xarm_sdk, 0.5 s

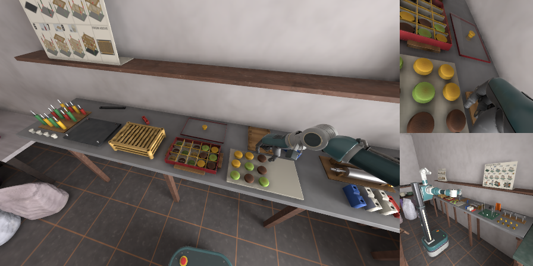R 518 -224 44, -1 -1 -100, 69 73 -1, 27, tips 15 18 124, 15 76 126, 7 44 74, -10 40 66, -21 39 59. Base. Head 9 46. Camera 133 7 543, 69 11 -72, 15 -99 0
arm.set_servo_cartesian([517.6, -223.5, 44.2, -179.1, 0.0, 136.6])
arm.set_gripper_position(243)
arm.move_thumb(14.5, 17.5, 124.3)
arm.move_index(15.2, 76.4, 125.6)
arm.move_middle(6.5, 43.5, 73.7)
arm.move_ring(-9.7, 40.5, 65.8)
arm.move_little(-21.1, 39.2, 59.2)
base.move(0.0, 0.0, 0.0)
head.move(8.5, 45.7)

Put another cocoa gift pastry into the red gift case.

arm.set_servo_cartesian([517.5, -222.4, 25.8, -179.4, -0.4, 136.3])
arm.set_gripper_position(239)
arm.move_thumb(15.1, 19.0, 124.3)
arm.move_index(15.2, 74.9, 125.6)
arm.move_middle(6.5, 43.5, 73.8)
arm.move_ring(-9.7, 40.2, 65.1)
arm.move_little(-20.9, 39.1, 59.2)
